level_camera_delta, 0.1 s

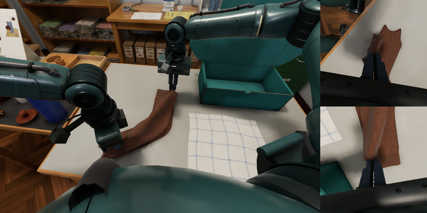R 51 366 430, 1 100 -1, -98 1 18, 4. L -125 366 184, 0 100 0, -42 0 91, 4. Base. Head -20 49. Camera 450, 0 75 66, 100 0 0

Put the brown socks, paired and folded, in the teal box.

R484524512500500500502 L484524513500500500502 B500500500
